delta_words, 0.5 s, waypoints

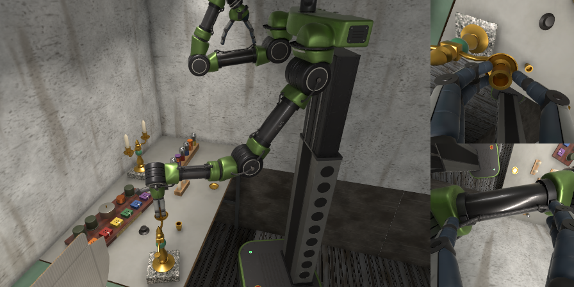R 106 239 1398, 0 100 0, -100 0 -6, 126, tips 0 -75 146, 12 74 147, -12 74 147. L -231 812 890, 0 100 -1, -24 1 97, 28, tips 0 23 145, 12 -22 146, -12 -22 147. Base. Camera 1854, 0 49 87, 100 1 0

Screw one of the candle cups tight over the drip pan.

R right 1 L right 1 up 1 near 1 ccw 69 tipleft 1 close 4t500498501i500502501m500503500 B500500500
